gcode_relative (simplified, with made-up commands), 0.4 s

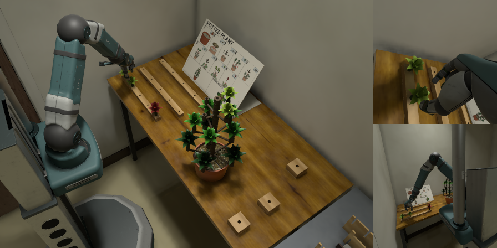R 437 418 856, 6 -5 -100, 61 80 -1, 28, tips 15 18 124, 15 76 125, 6 44 74. Base. Camera 104 -806 1976, 29 56 -77, 88 -47 0

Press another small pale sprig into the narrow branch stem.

G91 G1 X-0.1 Y0.5 Z-23.2 A0.0 B0.0 C0.0 S27.7
